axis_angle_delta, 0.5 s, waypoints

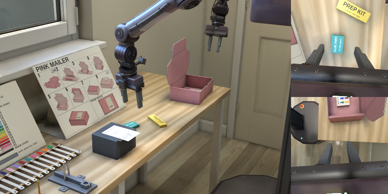R 403 -230 185, -5 42 -91, 99 12 0, 34. L 458 452 111, -3 -16 -99, -98 22 0, 72. Base. Camera -362 1713 713, 48 -80 -36, -85 -52 1

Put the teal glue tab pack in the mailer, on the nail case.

right position: 0.0 -0.1 0.0
left position: 0.7 1.6 -7.0; rotation: 0.88 0.17 -0.44 0.4
base: 0.0 0.0 0.0
